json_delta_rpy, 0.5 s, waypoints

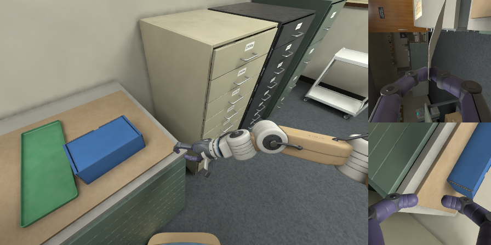R 393 17 70, 25 74 -62, 1 64 77, 29, tips 0 -23 130, 0 23 131. L -245 731 162, -61 74 -28, 22 -18 -96, 0, tips 0 6 145, 0 -6 146. Base. Head 0 46. Camera 95 3 553, 70 0 -72, 0 -100 0

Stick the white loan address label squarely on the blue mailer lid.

{"right": {"position": {"x": 0.0, "y": -0.1, "z": 0.0}, "grip": 0.24, "thumb": {"thumb_x": 0.0, "thumb_y": 0.1, "thumb_z": 0.0}, "index": {"index_x": 0.0, "index_y": -0.1, "index_z": 0.4}}, "left": {"position": {"x": -13.4, "y": -95.0, "z": -40.7}, "rotation": {"roll": -8.0, "pitch": -0.5, "yaw": 21.4}, "thumb": {"thumb_x": 0.0, "thumb_y": -8.5, "thumb_z": -4.3}, "index": {"index_x": 0.0, "index_y": 14.0, "index_z": -6.8}}, "base": {"forward": -0.1, "left": 0.0, "turn_left": 0.0}, "head": {"pan": -0.2, "tilt": -0.1}}
